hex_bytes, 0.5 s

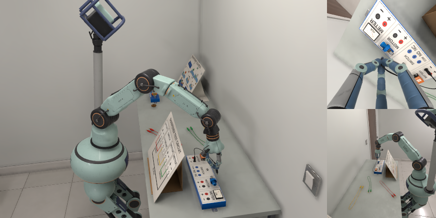R 215 911 1119, 12 99 -9, -35 13 93, 0, tips 0 -8 149, 6 4 149, -7 3 147. Base. Camera 1054, -2 47 88, 100 4 0

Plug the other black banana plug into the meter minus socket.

B6C44088C60B959906FFF800800800800800800800800800800800800
